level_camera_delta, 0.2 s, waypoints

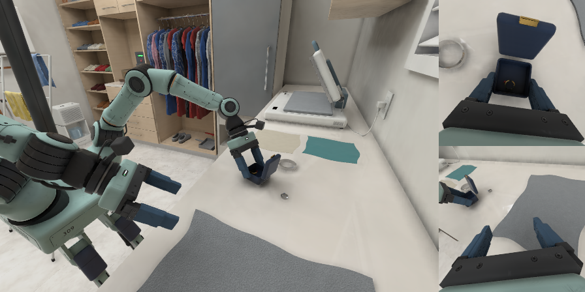R -104 283 306, 81 58 11, 13 0 -99, 88. L 108 375 557, 37 84 -40, -73 0 -68, 70. Camera 407, -1 45 89, 100 3 0

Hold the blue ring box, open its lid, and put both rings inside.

R500500500 L515480496500490500490
